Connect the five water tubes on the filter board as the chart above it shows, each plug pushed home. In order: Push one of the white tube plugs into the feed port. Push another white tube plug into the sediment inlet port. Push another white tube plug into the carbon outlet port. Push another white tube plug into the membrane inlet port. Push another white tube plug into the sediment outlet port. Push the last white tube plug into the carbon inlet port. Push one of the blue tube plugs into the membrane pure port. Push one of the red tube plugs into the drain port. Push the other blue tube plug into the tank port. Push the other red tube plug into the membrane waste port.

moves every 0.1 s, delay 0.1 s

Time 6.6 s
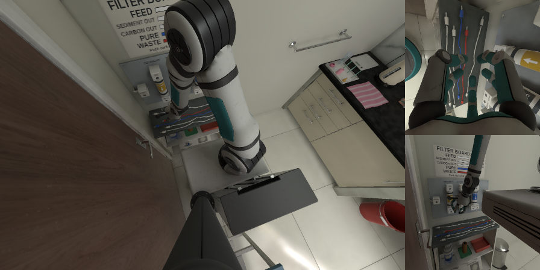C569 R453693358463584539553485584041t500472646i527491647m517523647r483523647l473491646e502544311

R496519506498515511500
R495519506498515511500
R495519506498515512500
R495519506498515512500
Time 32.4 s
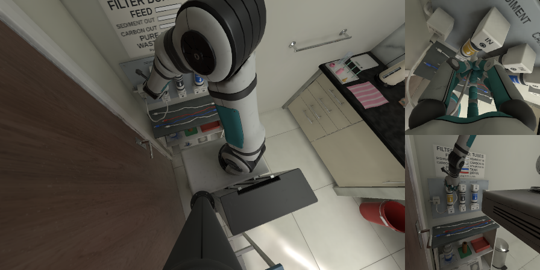C569 R442655379478571567597521510007t500488645i510496645m505508645r494512646l488493646e511534297

hold
R500495504505504502500
R497492508510508503500
R497495508508506502500
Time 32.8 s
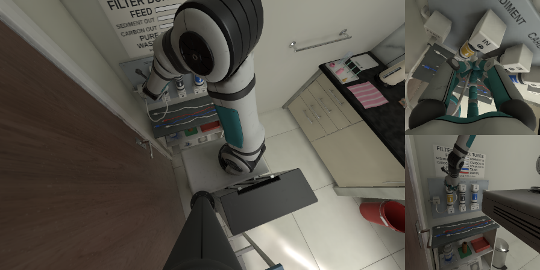C569 R441654380479567571597523507007t500488645i510496645m505508645r494512646l488493646e510535297

R499500507
R501502506501500501500
R502502504
R502502503
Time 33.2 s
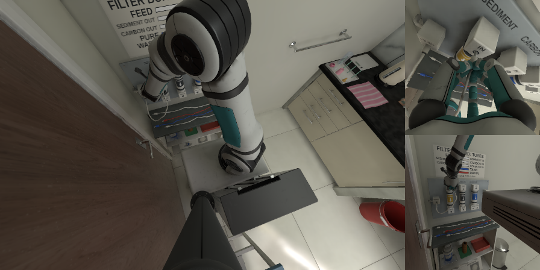C569 R441654384481563575597524505007t500488645i510496645m505508645r494512646l488493646e507536298

R501501502
R500501502
R499500503
R499500504
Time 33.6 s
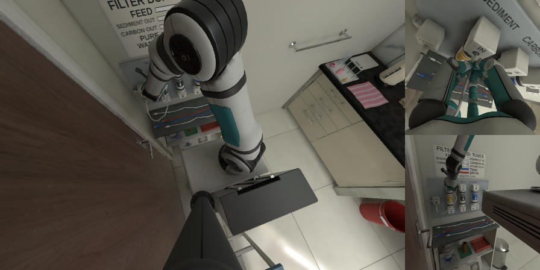C569 R440655385481563575597524505007t500488645i510496645m504508645r494512646l488493646e506537300

R499499506
R499499507
R499500507
R498499508t500503498
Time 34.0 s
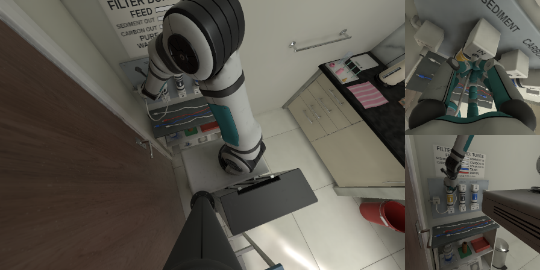C569 R440655387481563575597524505007t500488645i510497645m504508644r493512646l487494646e505538301

R498499509
R498498511
R497498512
R497498511l507504496
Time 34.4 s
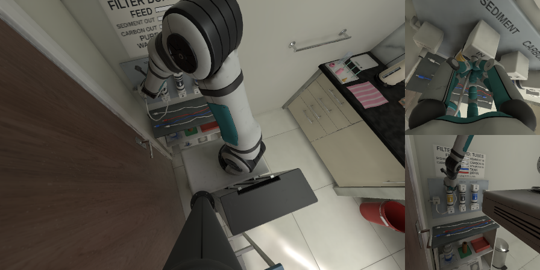C569 R439655389481564575597524505008t500489645i510497645m504508644r492513646l486494646e504539303

hold
hold
hold
R500498504
R501499500
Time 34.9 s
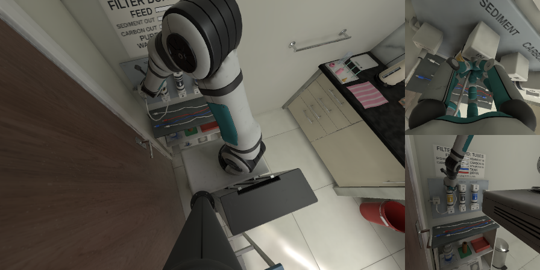C569 R439655389481564575597524505008t500489645i510497645m504508644r491513646l485494646e504539303

R502500497
R503500495
R503499496
hold
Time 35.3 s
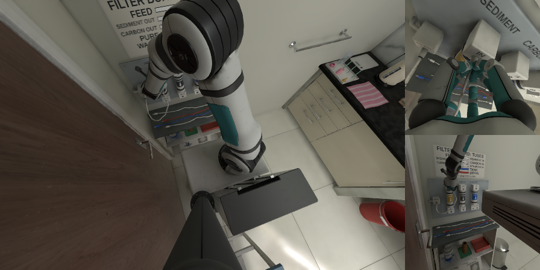C569 R439655387481563575597524505006t500489645i510497645m504508644r493512646l488493646e505538301

hold
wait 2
R501499499t500501499i497501498m500498499r502495497l504504497
R501499501t500494501i505498500m505505501r497502499l496502499
Rt500486501i514496501m511512502r492509500l488499500
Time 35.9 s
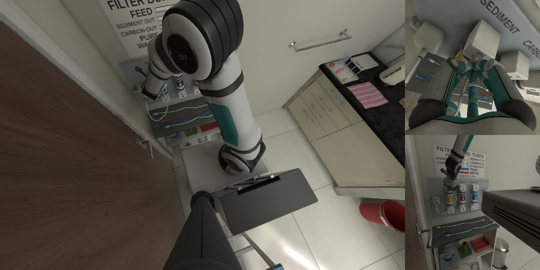C569 R439655387481563575597524505008t500487645i511496645m504508644r493512646l487493646e505538301

R501499500t500484502i516495502m512515503r491511501l486498501
Ri513496502r491510501l487498501
Rm505506501r495505501l493498501
Rr498502500
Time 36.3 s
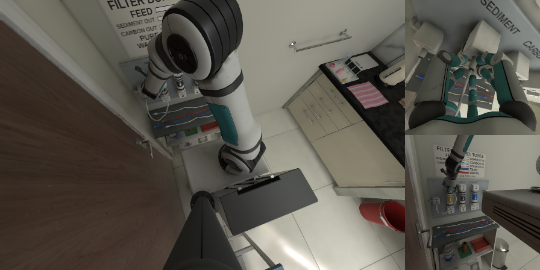C569 R439655388481563575597524505038t500472647i525492647m515522647r484522646l474492646e505538301

R502497499
R502493497
R502488495l501500500
R503485493
